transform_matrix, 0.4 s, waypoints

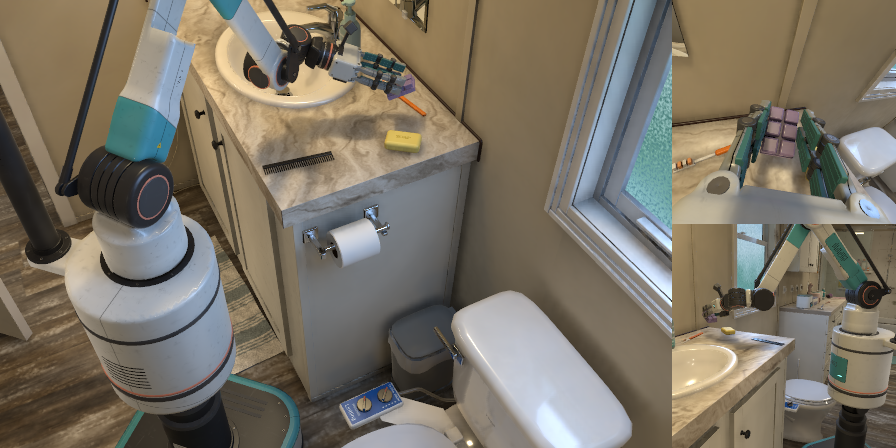R 666 -325 633, 27 -90 -34, -96 -29 1, 44. Camera -706 -687 1604, 65 25 -72, 33 -94 -3
matrix: 0.104 -0.958 0.269 0.666 -0.328 -0.288 -0.900 -0.325 0.939 0.006 -0.344 0.633; gripper: 0.044

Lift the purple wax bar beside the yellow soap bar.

matrix: 0.104 -0.958 0.269 0.667 -0.327 -0.288 -0.900 -0.324 0.939 0.006 -0.343 0.620; gripper: 0.039
